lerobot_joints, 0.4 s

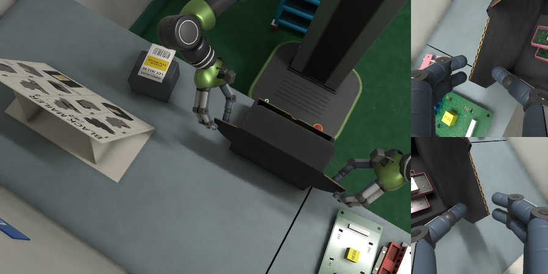R joints 11 15 82 42 -108 -3, 619 -164 985, 57 54 -61, 82 -40 41, 31, tips 0 -25 145, 12 24 146, -12 23 146. L joints 11 14 84 42 -107 -1, 615 165 985, 58 -53 -62, -81 -41 -41, 31, tips 0 25 145, 12 -24 147, -12 -23 146. Torso joints 759. Base. Camera 917 -32 1812, -28 -16 -95, -52 85 1
{"right_j1.pos": 11.2, "right_j2.pos": 14.7, "right_j3.pos": 82.3, "right_j4.pos": 42.2, "right_j5.pos": -107.7, "right_j6.pos": -2.8, "right_grip.pos": 25, "right_thumb_x.pos": 0.0, "right_thumb_y.pos": -24.7, "right_thumb_z.pos": 145.1, "right_index_x.pos": 11.5, "right_index_y.pos": 23.9, "right_index_z.pos": 146.4, "right_middle_x.pos": -11.5, "right_middle_y.pos": 23.4, "right_middle_z.pos": 146.3, "left_j1.pos": 11.1, "left_j2.pos": 13.6, "left_j3.pos": 84.0, "left_j4.pos": 42.2, "left_j5.pos": -107.3, "left_j6.pos": -1.1, "left_grip.pos": 25, "left_thumb_x.pos": 0.0, "left_thumb_y.pos": 24.7, "left_thumb_z.pos": 145.2, "left_index_x.pos": 11.5, "left_index_y.pos": -23.9, "left_index_z.pos": 146.6, "left_middle_x.pos": -11.5, "left_middle_y.pos": -23.4, "left_middle_z.pos": 146.0, "t1.pos": 759.1, "forward.pos": 0.0, "left.pos": 0.0, "turn_left.pos": 0.0}

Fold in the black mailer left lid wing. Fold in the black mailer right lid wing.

{"right_j1.pos": 11.0, "right_j2.pos": 14.2, "right_j3.pos": 83.0, "right_j4.pos": 42.4, "right_j5.pos": -107.2, "right_j6.pos": -1.8, "right_grip.pos": 17, "right_thumb_x.pos": 0.0, "right_thumb_y.pos": -19.4, "right_thumb_z.pos": 145.1, "right_index_x.pos": 11.5, "right_index_y.pos": 18.3, "right_index_z.pos": 146.4, "right_middle_x.pos": -11.5, "right_middle_y.pos": 18.3, "right_middle_z.pos": 146.2, "left_j1.pos": 10.9, "left_j2.pos": 13.1, "left_j3.pos": 84.7, "left_j4.pos": 42.3, "left_j5.pos": -106.9, "left_j6.pos": -0.2, "left_grip.pos": 17, "left_thumb_x.pos": 0.0, "left_thumb_y.pos": 19.4, "left_thumb_z.pos": 145.2, "left_index_x.pos": 11.5, "left_index_y.pos": -17.4, "left_index_z.pos": 146.6, "left_middle_x.pos": -11.5, "left_middle_y.pos": -18.4, "left_middle_z.pos": 146.0, "t1.pos": 759.1, "forward.pos": 0.0, "left.pos": 0.0, "turn_left.pos": 0.0}
